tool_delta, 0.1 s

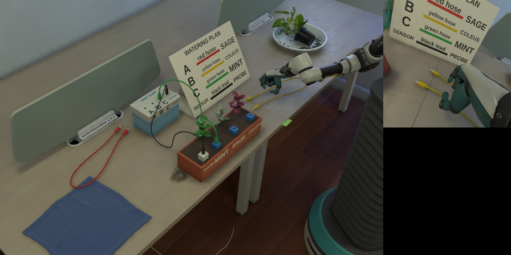R 345 1232 1590, -21 97 -16, -67 -2 74, 16, tips 17 25 106, 17 69 108, 6 44 74, -10 40 66, -21 39 59. Base. Camera 1296, 0 68 74, 100 0 0

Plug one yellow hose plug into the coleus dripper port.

R529499526501507504501t499499500i500500500m500500500r500500500l500500500 B500500500
